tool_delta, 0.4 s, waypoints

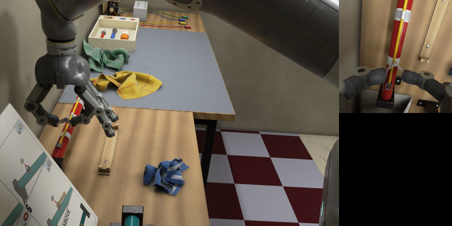R -200 458 741, 0 100 0, 99 0 16, 24, tips 0 -26 158, 30 110 169, 0 21 160, -30 100 174. Base. Camera 586, 4 48 87, 100 -9 0

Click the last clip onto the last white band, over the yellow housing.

R501497520500500516485t500503499i500501499m500496498r500500500 B500500500
